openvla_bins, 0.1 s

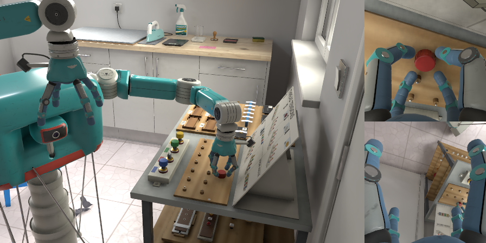R -249 -24 737, -2 91 42, 67 -31 68, 126, tips 0 -73 123, 72 0 123, 0 72 123, -72 0 123. L 135 166 1111, -3 91 42, 73 31 -61, 40, tips 0 27 123, 27 0 123, 0 -27 123, -27 0 123. Base. Camera 1450, 2 -91 -42

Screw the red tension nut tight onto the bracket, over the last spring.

128 128 128 128 128 128 255 128 128 128 128 128 128 128 128 128 128 128 128 128 128 128 128 128 128 82 128 128 128 128 128 128 128 128 128 128 128 128 128 128 128
